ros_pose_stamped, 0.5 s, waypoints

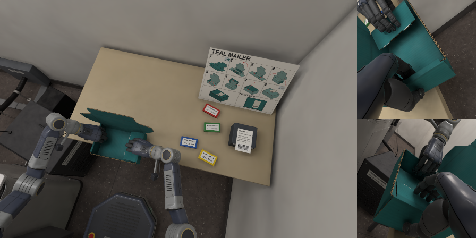R 524 -113 906, 3 38 -93, 8 92 38, 60, tips 15 11 124, 21 85 125, 4 86 125, -12 83 122, -27 85 110. L 540 102 884, 1 5 -100, -4 100 5, 4, tips 17 -40 122, 19 -58 124, 4 -61 121, -12 -59 121, -27 -63 109. Base. Camera 421 -349 1883, 31 7 -95, 23 -97 0
right_pose: {position: {x: 0.5244, y: -0.1128, z: 0.9056}, orientation: {x: 0.044, y: 0.980, z: 0.192, w: 0.007}}
right_gripper: {position: 0.0599}
right_thumb: {thumb_x: 0.0150, thumb_y: 0.0106, thumb_z: 0.1245}
right_index: {index_x: 0.0209, index_y: 0.0846, index_z: 0.1254}
right_middle: {middle_x: 0.0040, middle_y: 0.0864, middle_z: 0.1254}
right_ring: {ring_x: -0.0123, ring_y: 0.0834, ring_z: 0.1218}
right_little: {little_x: -0.0275, little_y: 0.0846, little_z: 0.1098}
left_pose: {position: {x: 0.5396, y: 0.1020, z: 0.8841}, orientation: {x: -0.021, y: 0.999, z: 0.024, w: 0.005}}
left_gripper: {position: 0.0044}
left_thumb: {thumb_x: 0.0168, thumb_y: -0.0399, thumb_z: 0.1219}
left_index: {index_x: 0.0194, index_y: -0.0576, index_z: 0.1239}
left_middle: {middle_x: 0.0041, middle_y: -0.0610, middle_z: 0.1214}
left_ring: {ring_x: -0.0121, ring_y: -0.0594, ring_z: 0.1209}
left_little: {little_x: -0.0273, little_y: -0.0628, little_z: 0.1094}
base: {forward: 0.0000, left: 0.0000, turn_left: 0.000}

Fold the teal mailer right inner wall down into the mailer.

right_pose: {position: {x: 0.5366, y: -0.1251, z: 0.8965}, orientation: {x: 0.023, y: 0.999, z: 0.041, w: -0.002}}
right_gripper: {position: 0.0528}
right_thumb: {thumb_x: 0.0151, thumb_y: 0.0186, thumb_z: 0.1245}
right_index: {index_x: 0.0209, index_y: 0.0857, index_z: 0.1253}
right_middle: {middle_x: 0.0040, middle_y: 0.0869, middle_z: 0.1249}
right_ring: {ring_x: -0.0123, ring_y: 0.0830, ring_z: 0.1213}
right_little: {little_x: -0.0274, little_y: 0.0755, little_z: 0.1090}
left_pose: {position: {x: 0.5396, y: 0.1016, z: 0.8767}, orientation: {x: -0.022, y: 0.999, z: 0.028, w: 0.001}}
left_gripper: {position: 0.0005}
left_thumb: {thumb_x: 0.0214, thumb_y: -0.0757, thumb_z: 0.1000}
left_index: {index_x: 0.0201, index_y: -0.0356, index_z: 0.1135}
left_middle: {middle_x: 0.0041, middle_y: -0.0608, middle_z: 0.1213}
left_ring: {ring_x: -0.0118, ring_y: -0.0553, ring_z: 0.1196}
left_little: {little_x: -0.0273, little_y: -0.0628, little_z: 0.1093}
base: {forward: 0.0000, left: -0.0002, turn_left: 0.000}
